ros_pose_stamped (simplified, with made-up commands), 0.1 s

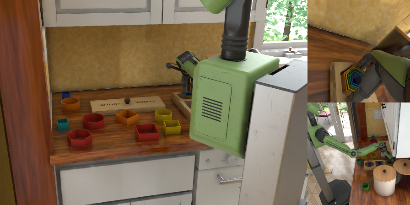R 567 -589 51, -1 0 -100, 29 -96 0, 83, tips 15 -2 124, 24 95 125, 7 97 125, -10 42 58. Base. Camera -360 821 710, 58 -72 -39, -77 -64 2
pose: {position: {x: 0.5667, y: -0.5890, z: 0.0508}, orientation: {x: 0.989, y: 0.147, z: -0.005, w: 0.002}}
gripper: {position: 0.0832}
thumb: {thumb_x: 0.0155, thumb_y: -0.0021, thumb_z: 0.1242}
index: {index_x: 0.0241, index_y: 0.0952, index_z: 0.1254}
middle: {middle_x: 0.0066, middle_y: 0.0970, middle_z: 0.1250}
ring: {ring_x: -0.0098, ring_y: 0.0421, ring_z: 0.0580}
base: {forward: 0.0000, left: 0.0000, turn_left: 0.000}

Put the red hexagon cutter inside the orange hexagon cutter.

pose: {position: {x: 0.5676, y: -0.5887, z: 0.0526}, orientation: {x: 0.989, y: 0.147, z: -0.006, w: 0.002}}
gripper: {position: 0.0842}
thumb: {thumb_x: 0.0155, thumb_y: -0.0028, thumb_z: 0.1243}
index: {index_x: 0.0240, index_y: 0.0956, index_z: 0.1253}
middle: {middle_x: 0.0066, middle_y: 0.0965, middle_z: 0.1250}
ring: {ring_x: -0.0098, ring_y: 0.0401, ring_z: 0.0640}
